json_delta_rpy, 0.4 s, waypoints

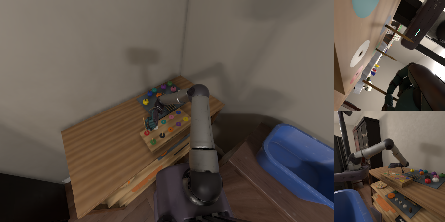R 423 236 123, -38 91 -18, -92 -39 -2, 0, tips 18 38 106, 19 53 108, 7 45 64, -10 42 58, -21 41 52. Base. Head -8 50. Camera 19 143 759, 63 -9 -77, -14 -99 0

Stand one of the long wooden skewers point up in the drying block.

{"arm": {"position": {"x": -4.5, "y": -1.8, "z": -13.7}, "rotation": {"roll": -1.8, "pitch": -2.0, "yaw": 0.0}, "thumb": {"thumb_x": 0.5, "thumb_y": 2.1, "thumb_z": -0.5}, "index": {"index_x": 0.2, "index_y": -3.7, "index_z": -2.0}, "ring": {"ring_x": -0.2, "ring_y": 0.2, "ring_z": -0.3}, "little": {"little_x": 0.5, "little_y": 0.0, "little_z": 0.0}}, "base": {"forward": -0.1, "left": 0.0, "turn_left": 0.0}}
